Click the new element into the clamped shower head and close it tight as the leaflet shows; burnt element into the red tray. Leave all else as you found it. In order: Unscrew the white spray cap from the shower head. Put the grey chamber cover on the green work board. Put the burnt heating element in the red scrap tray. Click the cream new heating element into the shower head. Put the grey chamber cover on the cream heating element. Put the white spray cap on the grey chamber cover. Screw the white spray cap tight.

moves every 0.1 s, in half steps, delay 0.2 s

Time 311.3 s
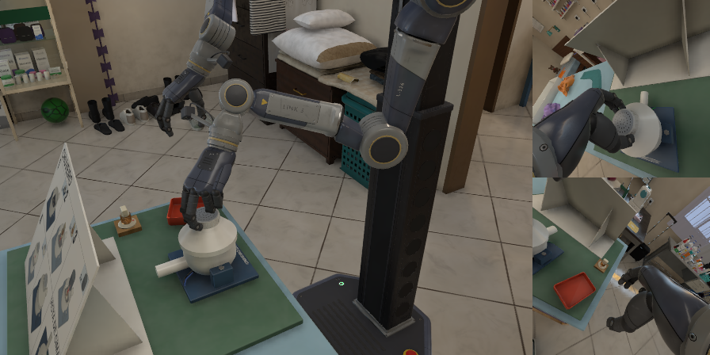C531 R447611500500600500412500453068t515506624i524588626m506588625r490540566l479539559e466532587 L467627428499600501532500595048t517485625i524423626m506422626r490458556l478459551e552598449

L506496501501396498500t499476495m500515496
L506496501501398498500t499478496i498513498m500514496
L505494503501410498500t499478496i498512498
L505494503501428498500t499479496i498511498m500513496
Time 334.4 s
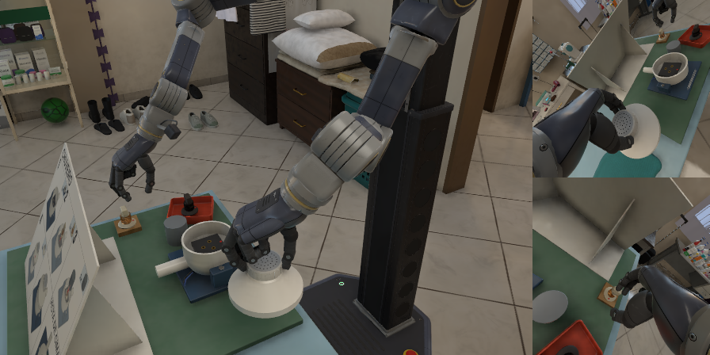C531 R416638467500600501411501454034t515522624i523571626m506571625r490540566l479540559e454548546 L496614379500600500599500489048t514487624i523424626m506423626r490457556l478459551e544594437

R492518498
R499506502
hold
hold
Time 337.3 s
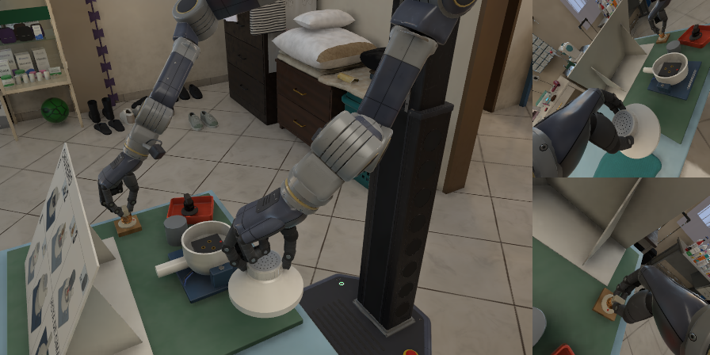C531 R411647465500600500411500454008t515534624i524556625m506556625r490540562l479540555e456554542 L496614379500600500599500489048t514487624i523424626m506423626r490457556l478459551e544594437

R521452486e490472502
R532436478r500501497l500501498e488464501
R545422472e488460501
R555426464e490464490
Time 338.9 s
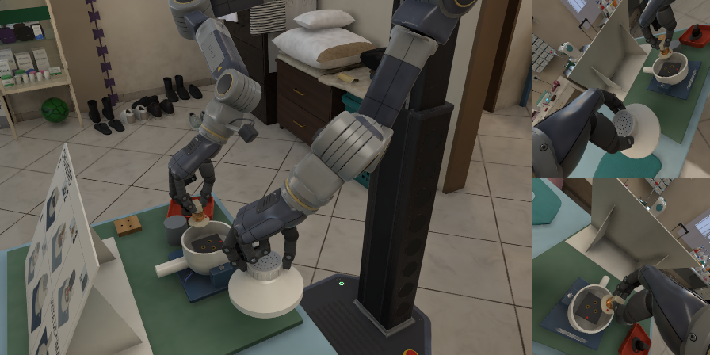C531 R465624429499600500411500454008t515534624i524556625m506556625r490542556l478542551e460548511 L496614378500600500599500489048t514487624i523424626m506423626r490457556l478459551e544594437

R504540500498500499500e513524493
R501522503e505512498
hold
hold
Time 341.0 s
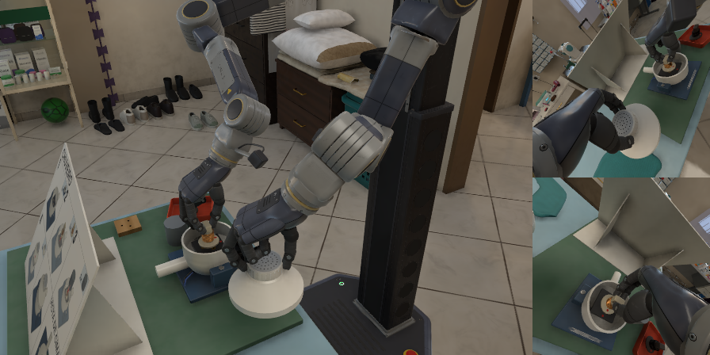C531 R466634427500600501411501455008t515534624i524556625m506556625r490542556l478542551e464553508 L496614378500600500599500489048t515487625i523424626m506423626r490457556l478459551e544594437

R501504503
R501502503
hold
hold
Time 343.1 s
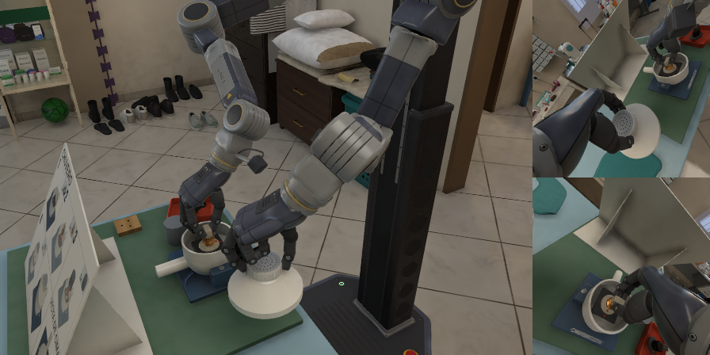C531 R466636427500600501411501455008t515533624i524555625m506555625r490542556l478542551e464553507 L496614378500600500599500489048t515487625i523424626m506423626r490457556l478459551e544594437

hold
R501496503t501511497i499494498m500494497
Rt500501500i500500501m500499500
Rt500499500i500502500m500502500
R501498503t500498500i500503500m500503500
Rt500497499i500504499m500504499
R501496503t500493500i500509500m500510500r500499502l500499501
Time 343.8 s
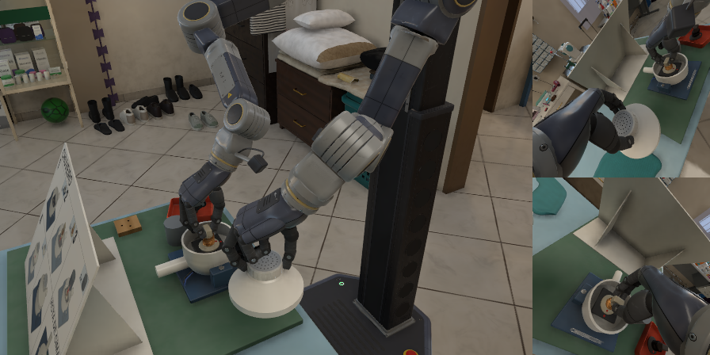C531 R466635427500600501411501455012t515531624i524557626m506557626r490542556l478542551e464553507 L496614378500600500599500489048t515487625i523424626m506423626r490457556l478459551e545594437

R501476503t500485500i500517500m500517500r500497503l501497503
R498458508t500479500i500523500m500523500r500499506l500499504
R484460526t500481500i500521500m500521500r500500504l500499503
R467472546t500489500r500499503l501499505e471478546
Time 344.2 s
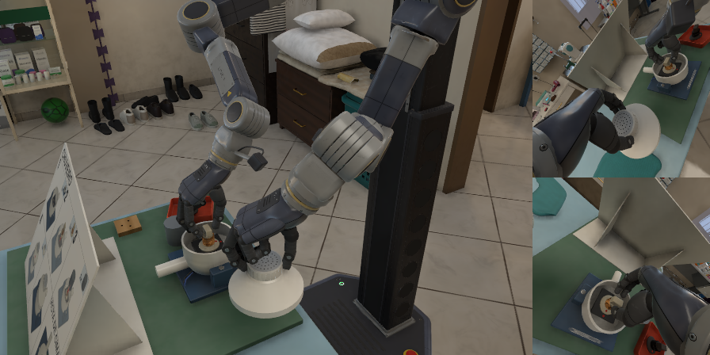C531 R466632427500600501411501455036t515520624i524571626m507571626r490540558l478540553e463551509 L496614378500600500599500489048t515487625i523424626m506423626r490457556l478459551e544594437

R450488564500498500500r500500502l501499504e469484567
R440504575r500500502l501500504e471490580
R437514580497496501500r500500502l500500502e477494585
R440524575r500500502e486500578
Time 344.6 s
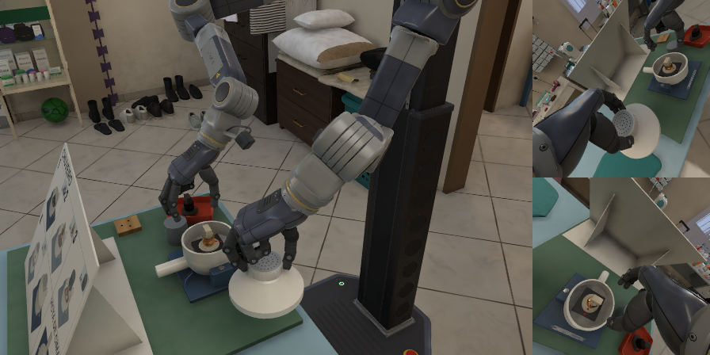C531 R457627438500600501411500455068t515505624i524588626m507588626r490540563l479539558e456548522 L496614378500600500599500489048t515487625i523424626m506423626r490457556l478459551e544594437

R456548558r500500502e498516551
R473570538e508532523
R488564518
R496548507
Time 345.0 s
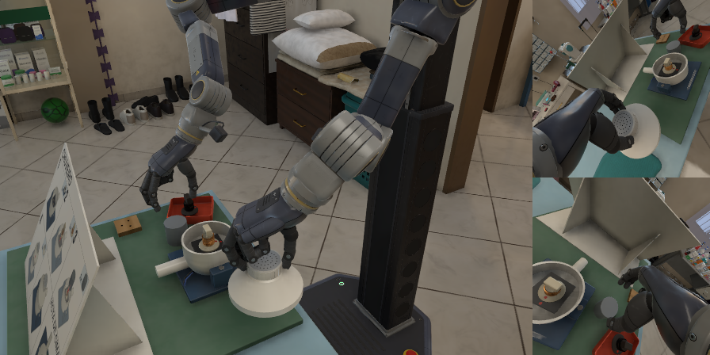C531 R445636452500600500412500453068t515505624i524588626m507588626r490540565l479539560e455551535 L496614379500600500599500489048t515487625i523424626m506423626r490457556l478459551e544594437

R502524501
R502506501
hold
hold
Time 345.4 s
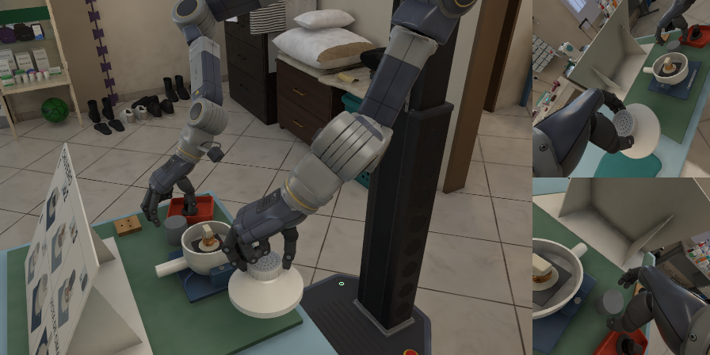C531 R444645453500600500412500453068t515505624i524588626m507588626r490540566l479539560e456555534 L496614378500600500599500489048t515487625i523424626m506423626r490457556l478459551e544594437

R502512501t500505500i500497500m500496500
R503526499t500513500i500489500m500488500
R503530499i500489500m500488500
R502524501t500505500i500493500m500493500e506510489
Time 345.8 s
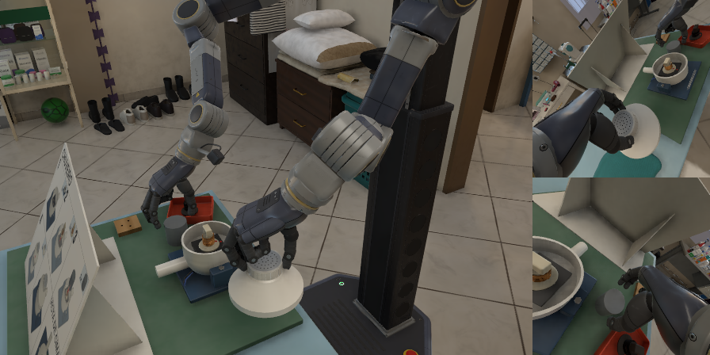C531 R444648453500600500412500453059t515510624i524584626m507584626r490540566l479539560e457557534 L496614379500600500599500489048t515487625i523424626m506423626r490457556l478459551e544594437

R502514501t500505500i499499500m500498499l500500499
Rt501513498i499496499m500495498r500501498l500500498
Rt502522496i499492498m499492497r500500497l501500497
Ri499491499m499491498r500500497
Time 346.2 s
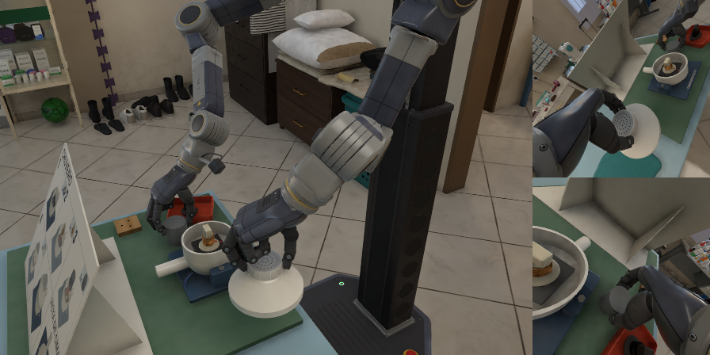C531 R444651453500600500412500453047t515516624i524578626m507577625r490540565l478539559e458559532 L496614379500600500599500489048t515487625i523424626m506423626r490457556l478459551e544594437

Rt502521496i499488499m500489498r500500497l501501497
R501496503r500500497
R501478503r500500497l500500498
R502454501i499489498r500500497l500500498
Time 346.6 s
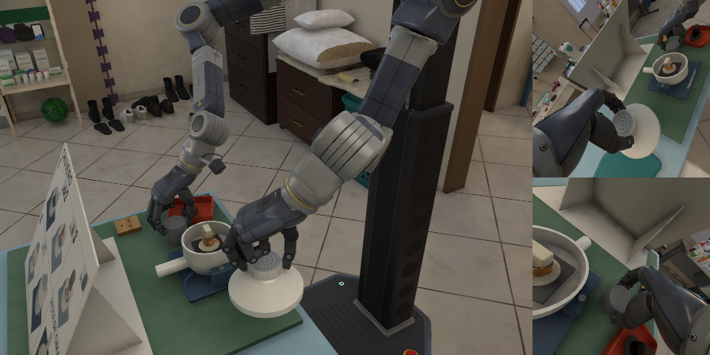C531 R444651453500600500412500453045t515517624i524577626m506577625r490540561l479540555e458559532 L496614378500600500599500489048t515487625i523424626m506423626r490457556l478459551e544594437

R502430501e482458513
R502412501t501522495r500501497l500501498e478446511
R504404497e481444510
R513408489e486450501 Lt500473495i499512497
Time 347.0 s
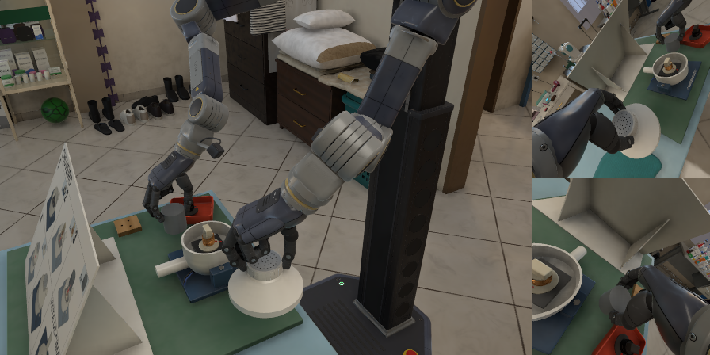C531 R444637453500600500412499453045t515517624i524577625m506576625r490540558l479540553e454550535 L496614379500600500599500489048t515487625i523424626m506423626r490457556l478459551e544594437

R530428469r499501499l500501499e493466474
R548452448e501484446
R560474434e510500430 Lt502472495i499512498m500515496
R564490430r500502499e518506419 Lt503471494i499513498
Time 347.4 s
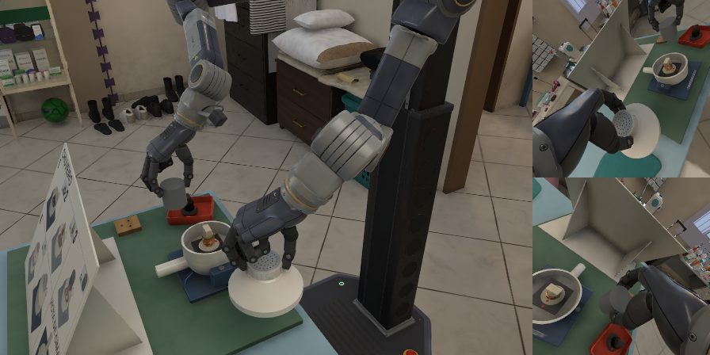C531 R450621446500600500412500453045t515518624i524577625m506577625r490541557l478541551e453543530 L496614379500600500599500489048t513487624i524424625m506423626r490457556l478459551e544594437

R562498431
R558500438
R542510459500498500500 Lt503472494
R523516478
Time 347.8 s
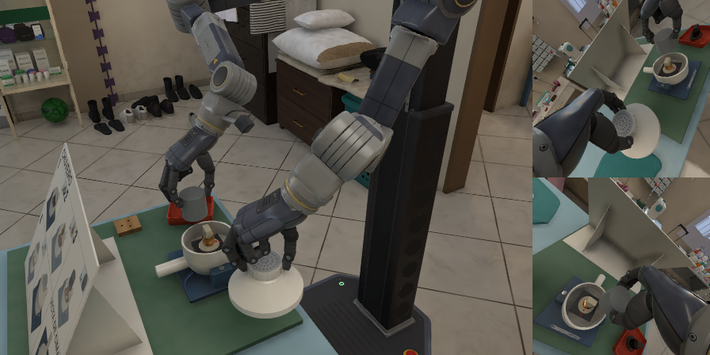C531 R463620431500600500412500453045t515518624i524577625m506577625r490543556l478541551e458545513 L496614378500600500599500489048t513487624i524425625m506423626r490457556l478459551e544594437

R509512491 Lt503473495i498512498
hold
Lt503474495m500514496
Lt503475495
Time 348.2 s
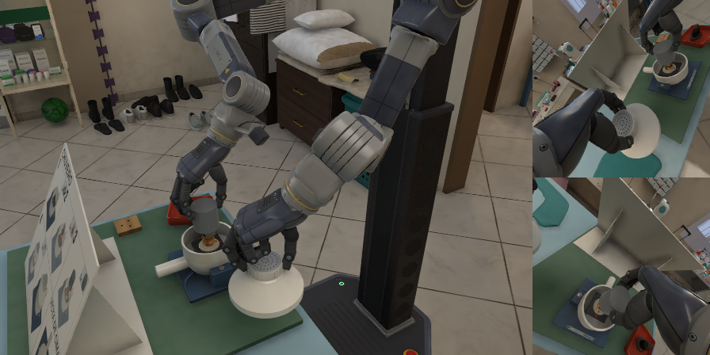C531 R466623428500600500412500453045t515518624i524577625m506577625r490543556l478541551e460547510 L496614378500600500599500489048t514487624i524424625m506423626r490457556l478459551e544594437

R501502503
R503514504e502502496
R503528506e506510494
R502538505499500502500e509520496
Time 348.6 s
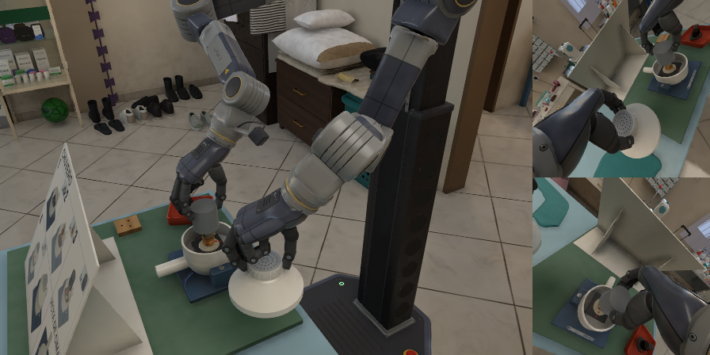C531 R466624428500600500412500452045t515518624i524577625m506577625r490543556l478541551e461547510 L496614378500600500599500489048t515487624i524424625m506423626r490457556l478459551e544594437

R501542503e511524497
R501536503e510518494
R503526504
R501516503
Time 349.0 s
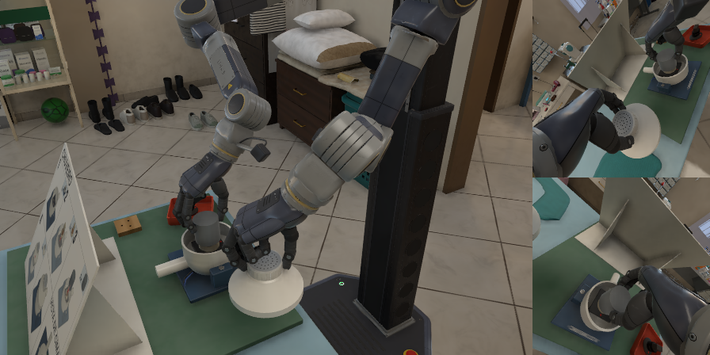C531 R466633428499600500412499453045t515518624i524577625m506577625r490543556l478541551e463551509 L496614378500600500599500489048t515487624i524424625m506423626r490457556l478459551e544594437

R501512503
hold
hold
R501500503
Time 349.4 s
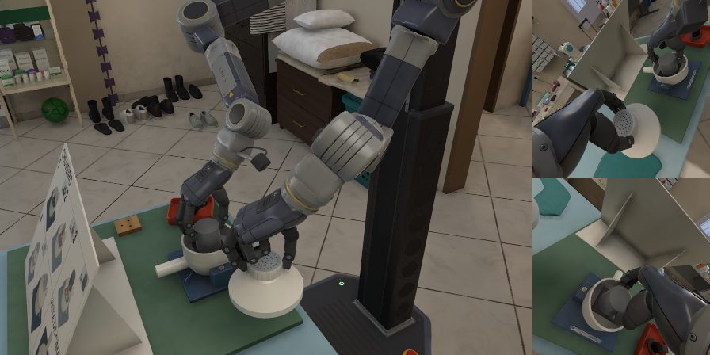C531 R466636428499600500412499452045t515518624i524577625m506577625r490543556l478541551e463553508 L496614378500600500599500489048t515487624i524424625m506423626r490457556l478459551e544594437

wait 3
R501498503t501511498i500495499m500495499
Rt500501500i500500501m500499500
Rt500499500i500501500m500501500
R502494501t500498500i500503500m500503500
R501474503t500497500i500504500m500504500
R502452505t500492500i500508500m500508500r500499502l500499502
R500440513t500490500i500508500m500509500r500497503l500499504e482468513
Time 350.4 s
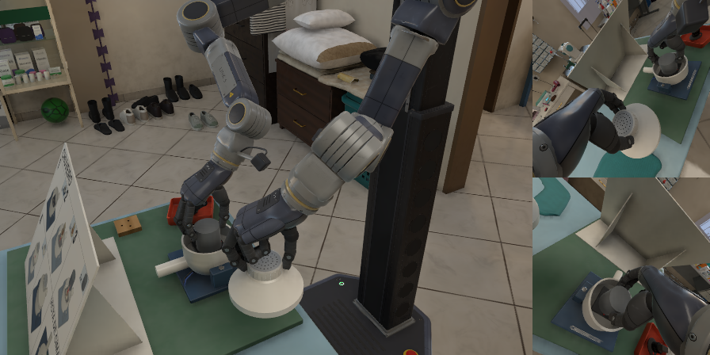C531 R467635428499600500412499452050t515515624i524580626m507579626r490543556l478541551e463552509 L496614378500600500599500489048t515487624i524424625m506423626r490457556l478459551e544594437

R495440527t500493500m500506500r500499505l500499503e476462524 L500498504500496500500
R488454557r500499503l501499505e470472552 L492498519500480500500
R480470585l501499504e468480578 L483498536500458500500
R477480599r500501504l501499504e472480587 L474496554498436499500t503474495
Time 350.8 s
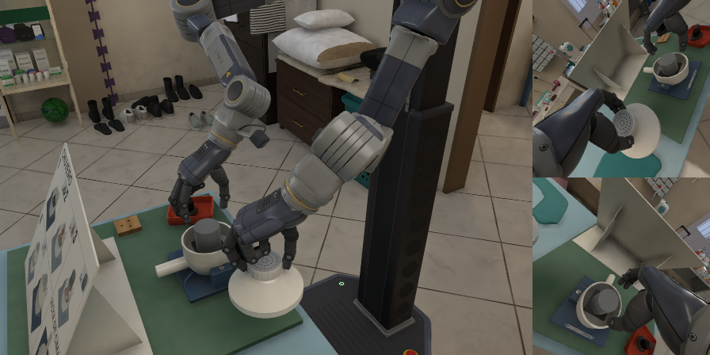C531 R466622432499600500412499452068t515506624i524588626m507588626r490541560l478540555e457545516 L496614379500600500600500492048t515487624i524424625m506423626r490457556l478459551e546595439

R477484603r500501504l500500502e477478594 L467496562498422499500
R479486600e484480598 L466496564500418500500
R479486595r500499501e492478596 L467496562499416502500
R477488594r500499501e499472597 L465496561499416502500
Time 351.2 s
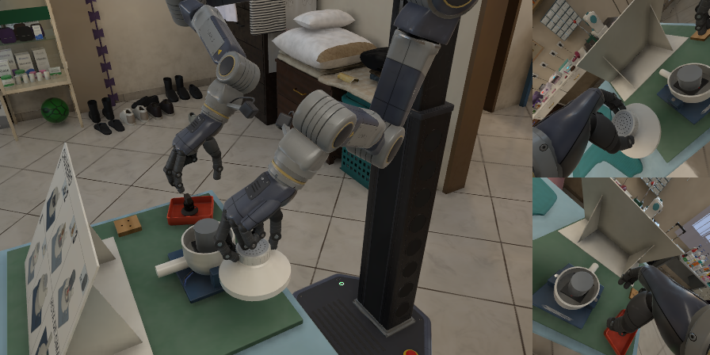C531 R460618454499600499412499453068t515505624i524588626m507588626r490542564l478539559e452541537 L490614390501600500591499541048t516487625i524424625m506423626r490457556l478459551e558599451

R476486596e508470597 L463498562501414503500
R478486597r500499501e515464601 L464498564502412501500t501473495
R477486599e525464602 L465496565500412500500
R480486598e532458601 L466496564500412500500
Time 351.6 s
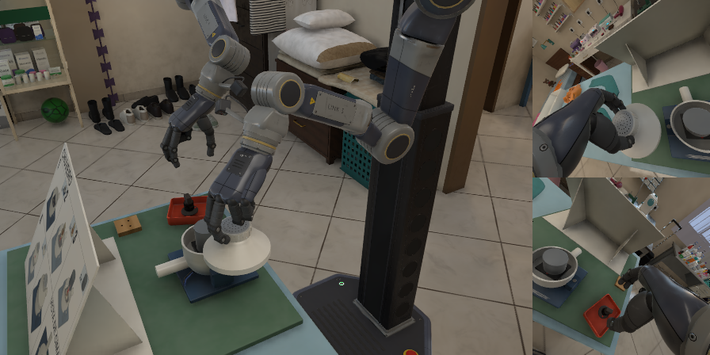C531 R454615474499600499412499452068t515505624i524588626m507588626r490541565l478539559e453534559 L481614404500600500548500588048t516487625i524424625m506423626r490457556l478459551e555598458

R481486592e537456588 L464496563500414500500
R485488571 L465498561501414498500
R490492549 L467502557501414498500
R496496525 L474524545500420500500
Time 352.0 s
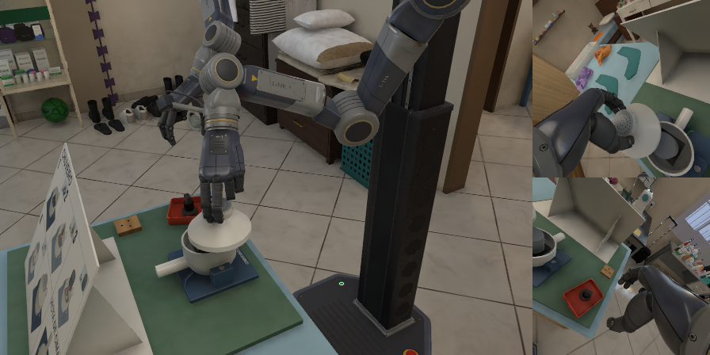C531 R449612495499600499412499453068t515505624i524588626m507588626r490540566l478539559e461525579 L472613418500600500484500599048t515487625i524424625m506423626r490457556l478459551e537588467

L484546530502430501500
R504498497 L494554515502450501500
L500546504500470500500
L504526500502486501500
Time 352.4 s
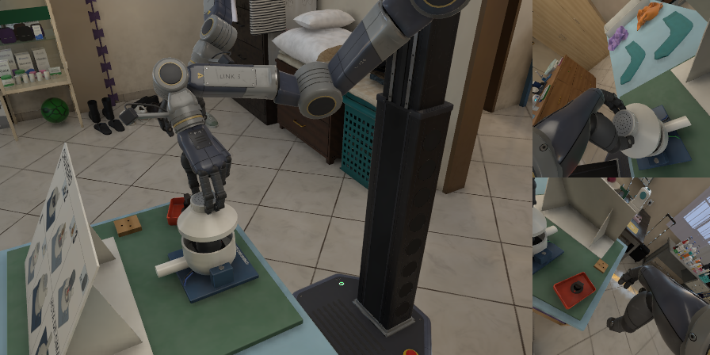C531 R447612500499600500412499452068t515505624i524588626m507588626r490540566l478539559e463524582 L467620427500600500433500574048t515487625i524424625m506423626r490457556l478459551e523577469

L504508500501496503500
hold
hold
L503498499
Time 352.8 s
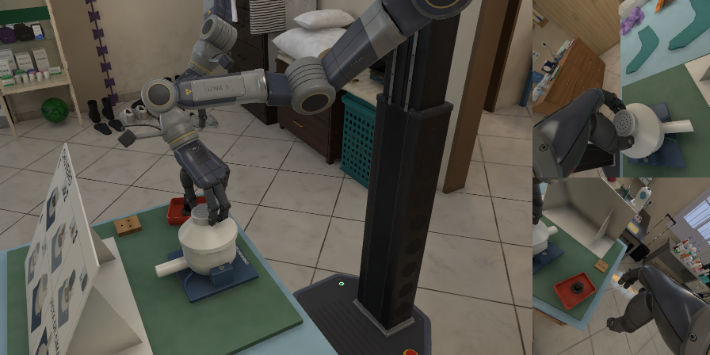C531 R448612500499600500412499452068t515505624i524588626m507588626r490540566l478539559e463524583 L467625428500600500426500568048t515487625i524424625m506423626r490457556l478459551e522576468

hold
R504500497 L504498497
R505500496 L505498496
L505498496
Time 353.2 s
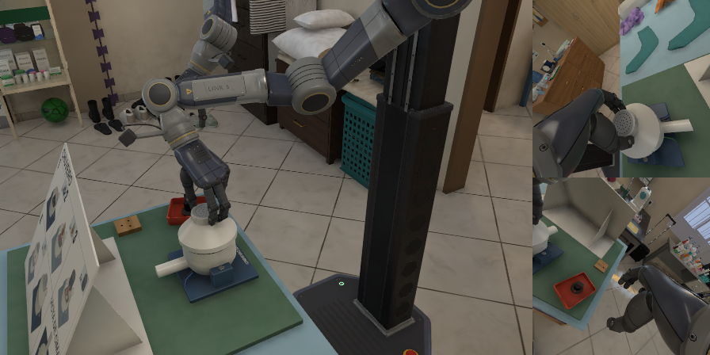C531 R448612500499600500412499453068t515505624i524589626m507588626r490540566l478539559e463524582 L467625427500600500426500568048t515487625i524424625m506423626r490457556l478459551e522577468

R504498497
hold
hold
L503502499
L503506499
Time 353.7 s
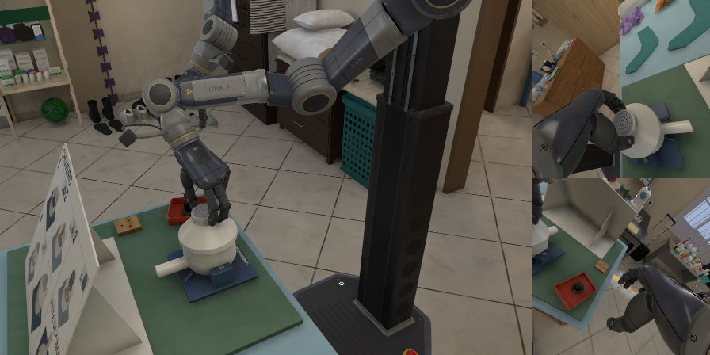C531 R448612500499600500412499453068t515505624i524588626m507588626r490540566l478539559e462524582 L467625427500600500426500568048t515487625i524424625m506423626r490457556l478459551e522577468

L504508500
L504508500
L503504499500510500500
L505500498500522500500
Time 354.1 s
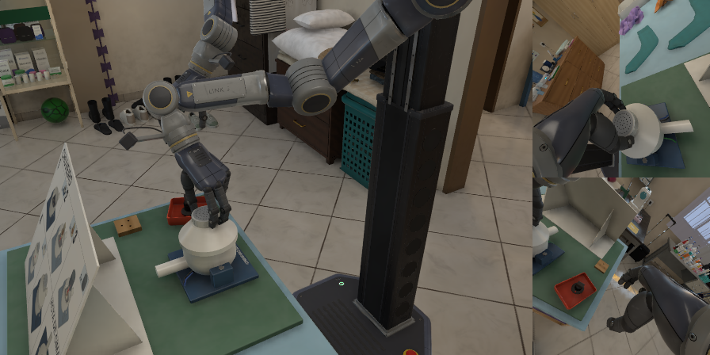C531 R448612500499600500412499453068t515505624i524588626m507588626r490540566l478539559e462524582 L467627427500600500426500568048t516487625i524424625m506423626r490457556l478459551e522577467

L504502500500546500500
L504502500500568500500
L504502500500588500500
L504502502501602498500
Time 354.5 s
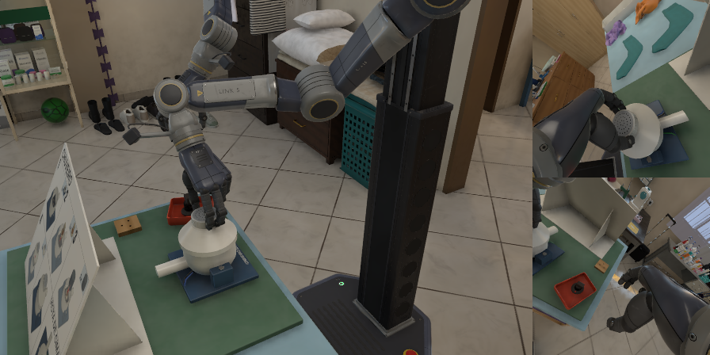C531 R448612500499600500412499453068t515505624i524588626m507588626r490540566l478539559e462524582 L467627427500600500453500588048t516487625i524424625m506424626r490457556l478459551e531584469

L505502503501610498500t499473495i498513497
L505502503500610500500
L505502503500610500500
L508502502500610500500t498472494i498514497m500515496
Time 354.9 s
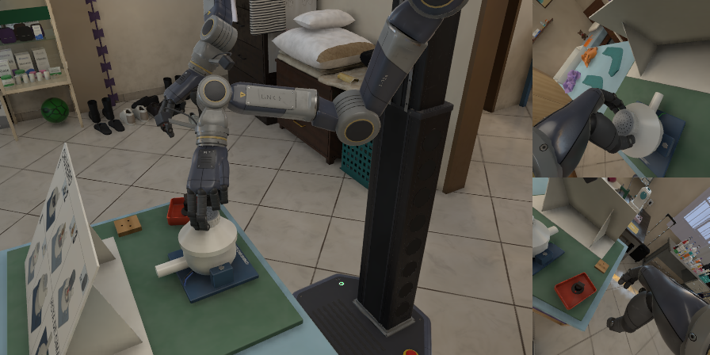C531 R448612500499600500412499452068t515505624i524588626m507588626r490540566l478539559e462524582 L466627427500600500530499595048t517486625i524424625m506423626r490457556l478459551e551596463

L506502501500606500500t498471494i498515497
L507502499500604500500t498471493i498517497m500517495
L507502499502604501500e516504461
L507502499502604501500e493500453
